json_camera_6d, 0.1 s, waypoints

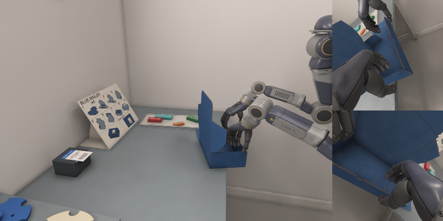R 348 89 1112, 2 94 35, -100 3 -1, 46, tips 15 16 124, 21 77 125, 4 78 125, -12 78 122, -27 80 109. L 324 158 926, -4 96 28, 18 28 -94, 43, tips 15 -19 124, 21 -76 125, 4 -78 125, -12 -79 121, -27 -81 109. Base. Camera 1388, -3 -94 -35
{"right": {"position": [0.348, 0.089, 1.112], "rotation": [0.023, 0.347, -0.937, -1.000, 0.026, -0.015], "gripper": 0.046, "thumb": [0.015, 0.016, 0.124], "index": [0.021, 0.077, 0.125], "middle": [0.004, 0.078, 0.125], "ring": [-0.012, 0.078, 0.122], "little": [-0.027, 0.080, 0.109]}, "left": {"position": [0.324, 0.158, 0.926], "rotation": [0.983, -0.014, 0.182, 0.178, 0.278, -0.944], "gripper": 0.043, "thumb": [0.015, -0.019, 0.124], "index": [0.021, -0.076, 0.125], "middle": [0.004, -0.078, 0.125], "ring": [-0.012, -0.079, 0.121], "little": [-0.027, -0.081, 0.109]}, "base": [0.000, 0.000, 0.000]}

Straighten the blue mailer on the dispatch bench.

{"right": {"position": [0.348, 0.088, 1.116], "rotation": [0.027, 0.346, -0.938, -0.999, 0.029, -0.018], "gripper": 0.046, "thumb": [0.015, 0.016, 0.124], "index": [0.021, 0.078, 0.126], "middle": [0.004, 0.077, 0.125], "ring": [-0.012, 0.078, 0.122], "little": [-0.028, 0.081, 0.109]}, "left": {"position": [0.316, 0.156, 0.937], "rotation": [0.996, 0.028, 0.088, 0.077, 0.276, -0.958], "gripper": 0.046, "thumb": [0.015, -0.016, 0.124], "index": [0.021, -0.077, 0.125], "middle": [0.004, -0.078, 0.125], "ring": [-0.012, -0.078, 0.121], "little": [-0.027, -0.080, 0.109]}, "base": [0.001, 0.000, 0.000]}
